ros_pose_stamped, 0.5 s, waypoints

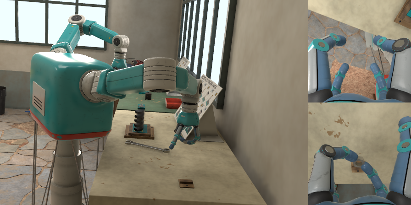R 311 -432 107, 1 -1 -100, 27 -96 1, 13, tips 0 -14 111, 80 0 120, 0 13 111, -87 0 116. L 354 244 210, -1 0 -100, 58 -81 -1, 64, tips 0 39 123, 38 0 123, 0 -39 123, -39 0 123. Base. Camera -468 -1390 549, 53 82 -23, 85 -53 8
right_pose: {position: {x: 0.3112, y: -0.4317, z: 0.1075}, orientation: {x: 0.991, y: 0.134, z: 0.005, w: 0.004}}
right_gripper: {position: 0.0129}
right_thumb: {thumb_x: 0.0000, thumb_y: -0.0135, thumb_z: 0.1110}
right_index: {index_x: 0.0798, index_y: 0.0000, index_z: 0.1199}
right_middle: {middle_x: 0.0000, middle_y: 0.0128, middle_z: 0.1109}
right_ring: {ring_x: -0.0869, ring_y: 0.0000, ring_z: 0.1163}
left_pose: {position: {x: 0.3535, y: 0.2439, z: 0.2103}, orientation: {x: -0.952, y: -0.307, z: 0.006, w: 0.003}}
left_gripper: {position: 0.0641}
left_thumb: {thumb_x: 0.0000, thumb_y: 0.0386, thumb_z: 0.1229}
left_index: {index_x: 0.0385, index_y: 0.0000, index_z: 0.1230}
left_middle: {middle_x: 0.0000, middle_y: -0.0389, middle_z: 0.1228}
left_ring: {ring_x: -0.0388, ring_y: 0.0000, ring_z: 0.1229}
base: {forward: 0.0000, left: 0.0000, turn_left: 0.000}

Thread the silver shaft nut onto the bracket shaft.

right_pose: {position: {x: 0.3761, y: -0.3343, z: 0.1464}, orientation: {x: 0.911, y: 0.413, z: 0.004, w: 0.003}}
right_gripper: {position: 0.0000}
right_thumb: {thumb_x: 0.0000, thumb_y: -0.0102, thumb_z: 0.1091}
right_index: {index_x: 0.0797, index_y: 0.0000, index_z: 0.1200}
right_middle: {middle_x: 0.0000, middle_y: 0.0075, middle_z: 0.1083}
right_ring: {ring_x: -0.0869, ring_y: 0.0000, ring_z: 0.1164}
left_pose: {position: {x: 0.3536, y: 0.2441, z: 0.2103}, orientation: {x: -0.952, y: -0.307, z: 0.006, w: 0.003}}
left_thumb: {thumb_x: 0.0000, thumb_y: 0.0384, thumb_z: 0.1228}
left_index: {index_x: 0.0387, index_y: 0.0000, index_z: 0.1230}
left_middle: {middle_x: 0.0000, middle_y: -0.0390, middle_z: 0.1227}
left_ring: {ring_x: -0.0386, ring_y: 0.0000, ring_z: 0.1229}
base: {forward: -0.0001, left: 0.0000, turn_left: -0.001}
